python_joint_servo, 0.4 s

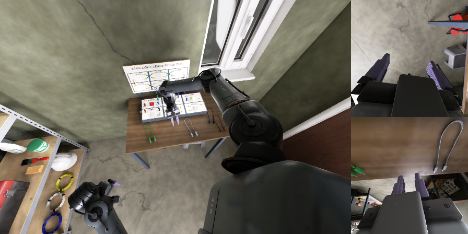R joints 56 65 -84 70 -79 15 140, 347 -474 900, -31 32 -90, -75 -67 2, 28. L joints 18 -5 -25 90 11 -108 15, 492 63 951, 0 0 -100, 0 -100 0, 94. Torso joints 550. Base. Head -69 57. Camera 185 -65 1670, 20 -50 -84, -93 -36 0
right.servo_j([0.980, 1.129, -1.474, 1.219, -1.376, 0.270, 2.444])
right.gripper.move(0.028)
left.servo_j([0.307, -0.083, -0.438, 1.563, 0.183, -1.881, 0.267])
left.gripper.move(0.094)
torso.move(0.550)
base.move(0.000, 0.000, 0.000)
head.move(-1.200, 0.998)

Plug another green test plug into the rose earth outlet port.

right.servo_j([1.053, 0.821, -1.782, 0.682, -1.446, 0.616, 2.142])
left.servo_j([0.306, -0.085, -0.438, 1.562, 0.184, -1.880, 0.267])
head.move(-1.199, 0.999)
